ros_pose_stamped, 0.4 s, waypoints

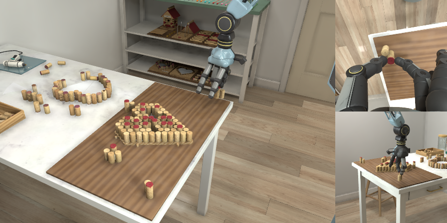R 413 -558 106, 2 2 -100, 54 84 3, 17, tips 0 -21 176, 30 113 167, 0 19 178, -30 113 166. Camera 534 640 722, 7 -84 -54, -99 -10 2
pose: {position: {x: 0.4127, y: -0.5582, z: 0.1056}, orientation: {x: 0.283, y: 0.959, z: 0.015, w: 0.006}}
gripper: {position: 0.0167}
thumb: {thumb_x: 0.0000, thumb_y: -0.0215, thumb_z: 0.1755}
index: {index_x: 0.0303, index_y: 0.1131, index_z: 0.1665}
middle: {middle_x: 0.0000, middle_y: 0.0185, middle_z: 0.1776}
ring: {ring_x: -0.0303, ring_y: 0.1129, ring_z: 0.1662}

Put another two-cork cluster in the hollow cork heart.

pose: {position: {x: 0.4422, y: -0.5348, z: 0.1477}, orientation: {x: 0.473, y: 0.881, z: 0.012, w: 0.010}}
gripper: {position: 0.0021}
thumb: {thumb_x: 0.0000, thumb_y: -0.0159, thumb_z: 0.1739}
index: {index_x: 0.0303, index_y: 0.1006, index_z: 0.1739}
middle: {middle_x: 0.0000, middle_y: 0.0109, middle_z: 0.1744}
ring: {ring_x: -0.0303, ring_y: 0.0997, ring_z: 0.1743}
